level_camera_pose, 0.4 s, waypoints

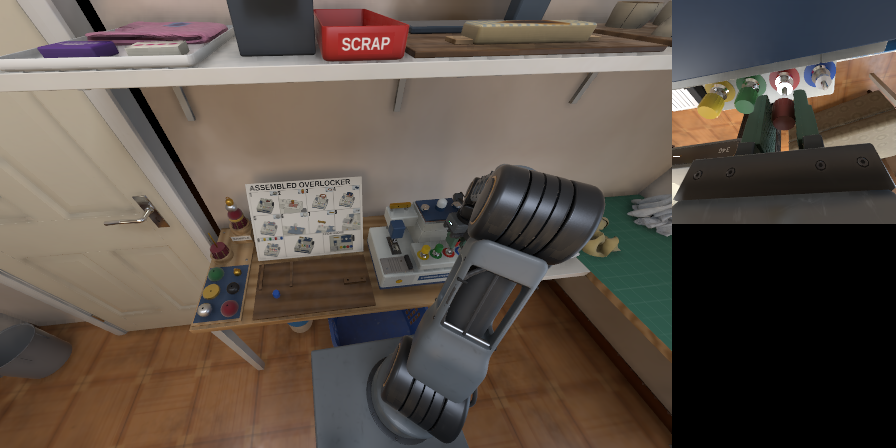R 375 549 441, 1 100 0, 99 -1 11, 22. Base. Camera 749, 0 73 68, 100 0 0
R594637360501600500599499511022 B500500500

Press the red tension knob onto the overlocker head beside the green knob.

R594639360501600500599499511000
